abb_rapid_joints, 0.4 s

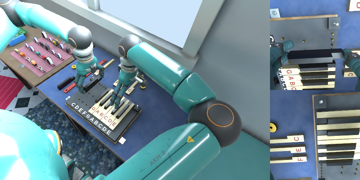R joints 123 53 -83 103 103 -85 -104, 480 -67 96, -1 0 -100, -100 0 1, 126, tips 0 -89 136, 12 88 137, -12 88 138. L joints 113 58 -71 119 -82 92 80, 422 91 90, 0 3 -100, 99 -11 0, 90, tips 0 58 145, 12 -45 147, -12 -54 146. Torso joints 377. Base. Camera 188 -275 619, 50 29 -82, 59 -81 7
T_ROB_R: MoveAbsJ [123.3,53.5,-83.2,103.3,103.0,-84.6,-104.2], vmax, fine, tool0;
T_ROB_R: g_MoveTo 126.1;
T_ROB_R: Set_thumb [0.0,-89.2,136.3];
T_ROB_R: Set_index [11.5,87.8,137.4];
T_ROB_R: Set_middle [-11.5,88.3,137.8];
T_ROB_L: MoveAbsJ [113.1,57.6,-70.6,118.6,-82.5,92.5,80.5], vmax, fine, tool0;
T_ROB_L: g_MoveTo 90.3;
T_ROB_L: Set_thumb [0.0,57.8,145.3];
T_ROB_L: Set_index [11.5,-45.4,146.9];
T_ROB_L: Set_middle [-11.5,-53.8,146.2];
Set_torso [377.0];
Set_base [0.0,0.0,0.0];

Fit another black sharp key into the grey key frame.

T_ROB_R: MoveAbsJ [125.3,45.6,-82.9,86.1,103.9,-87.8,-114.3], vmax, fine, tool0;
T_ROB_R: Set_thumb [0.0,-88.6,136.5];
T_ROB_R: Set_index [11.5,88.0,137.9];
T_ROB_R: Set_middle [-11.5,87.4,137.7];
T_ROB_L: MoveAbsJ [111.5,53.7,-72.8,116.9,-86.5,90.7,82.0], vmax, fine, tool0;
T_ROB_L: g_MoveTo 77.0;
T_ROB_L: Set_thumb [0.0,55.1,146.2];
T_ROB_L: Set_index [11.5,-46.9,146.9];
T_ROB_L: Set_middle [-11.5,-46.8,147.2];
